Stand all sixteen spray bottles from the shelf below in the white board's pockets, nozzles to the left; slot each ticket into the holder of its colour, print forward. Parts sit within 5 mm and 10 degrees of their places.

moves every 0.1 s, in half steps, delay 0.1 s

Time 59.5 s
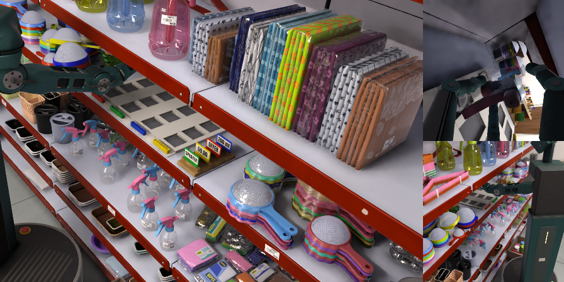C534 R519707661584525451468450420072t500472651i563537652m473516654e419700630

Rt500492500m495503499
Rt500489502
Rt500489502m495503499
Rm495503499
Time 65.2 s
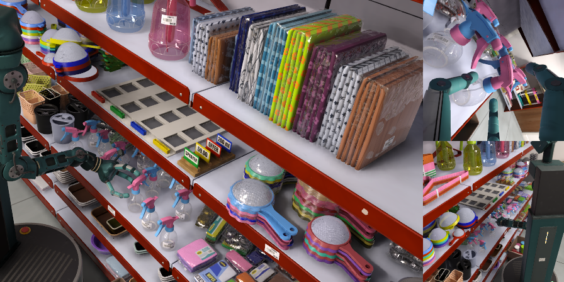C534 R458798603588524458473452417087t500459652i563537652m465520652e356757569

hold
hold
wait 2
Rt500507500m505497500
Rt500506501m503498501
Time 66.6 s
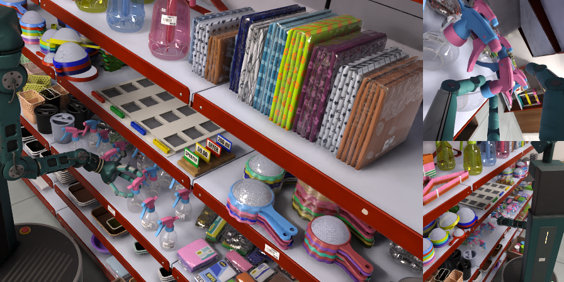C534 R459798602588524458474452417069t500474652i563537652m474515654e356757569

Rm506497499
Rm506497499
hold
Rt500502500m505497499
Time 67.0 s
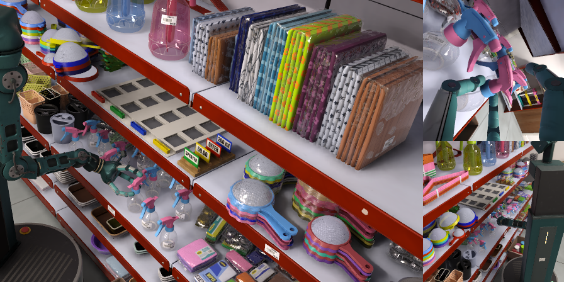C534 R459798602588524458474452417067t500474653i563537652m478513654e356757569

R502490492499500502500t500503500
R503478479501498503500t500504500
R505462467502494505500t500505499
R505448453502492505500
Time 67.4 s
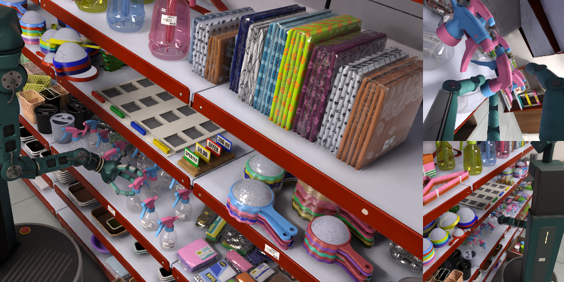C534 R460794598588526460476451416067t500474653i563537652m478513654e353757568

R505438447500490504500
R505434443499490506500
R505430438501486507500
R505426434501482507500
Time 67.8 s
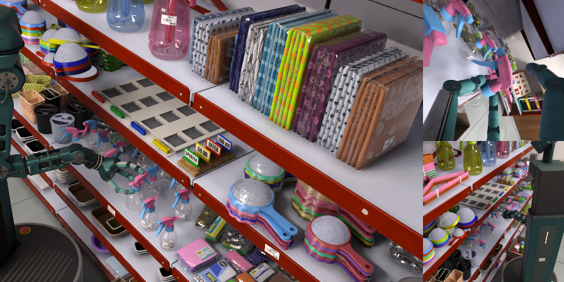C534 R461781587589531467485451414067t500474653i563537652m478513654e345756567

R498420430501478507500
R490414429501476503500
R485408435501472498500
R484402446501472494500
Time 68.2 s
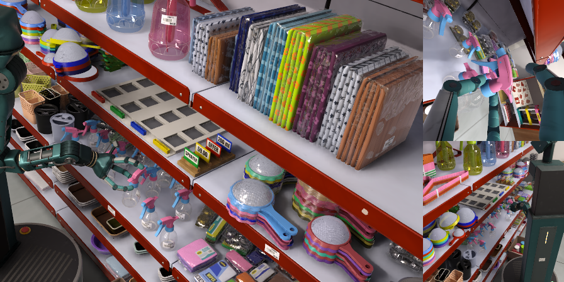C534 R459763573593534484502452412066t500474653i563537652m478513654e344755576

R490396462502472492500
R499390475503470490500
R508388484503470488500
R515388492505470489500
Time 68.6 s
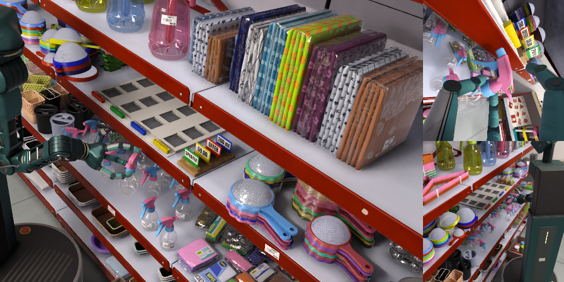C534 R458741568596527505517453413066t500474653i563537652m478513654e359757574

R518390500505470489500
R519390507505470489500
R518392518507472490500
R517394530506474492500
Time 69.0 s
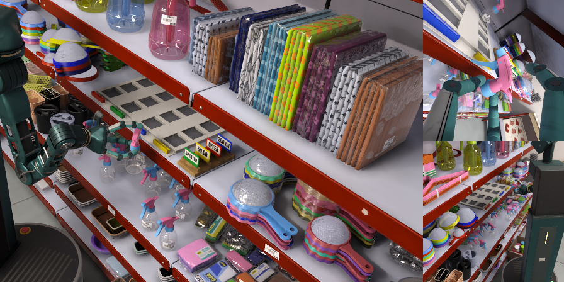C534 R461718569595519526532454417067t500474653i563537652m478513654e382754560

R517402548505476494500
R520414565503476493500
R527436582503474495500
R532458595499474497500
